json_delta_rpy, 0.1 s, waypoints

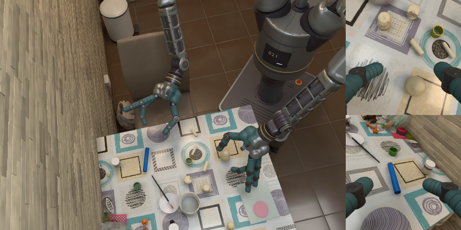R 872 -344 150, 93 11 -35, 22 -93 30, 89, tips 0 -70 232, 37 164 207, 0 47 231, -37 164 207. L 823 70 123, 51 -40 -76, -41 -89 19, 92, tips 0 71 232, 37 -164 206, 0 -50 235, -37 -164 206. Camera 1369 234 1669, -35 -31 -89, -55 83 -7

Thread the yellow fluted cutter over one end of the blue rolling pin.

{"right": {"position": {"x": 41.2, "y": 3.3, "z": -13.0}, "rotation": {"roll": -0.2, "pitch": 11.1, "yaw": -1.6}, "grip": 0.34, "thumb": {"thumb_x": 0.0, "thumb_y": 12.0, "thumb_z": 0.0}, "index": {"index_x": 0.0, "index_y": -0.4, "index_z": 0.2}, "middle": {"middle_x": 0.0, "middle_y": -10.9, "middle_z": -18.8}, "ring": {"ring_x": 0.0, "ring_y": -0.4, "ring_z": 0.2}}, "left": {"position": {"x": 26.7, "y": -41.7, "z": -5.8}, "rotation": {"roll": 5.9, "pitch": 2.8, "yaw": 4.1}, "grip": 0.36, "thumb": {"thumb_x": 0.0, "thumb_y": -12.0, "thumb_z": 0.0}, "index": {"index_x": 0.0, "index_y": -0.1, "index_z": 0.2}, "middle": {"middle_x": 0.0, "middle_y": 8.4, "middle_z": -0.1}, "ring": {"ring_x": 0.0, "ring_y": -0.1, "ring_z": 0.2}}}
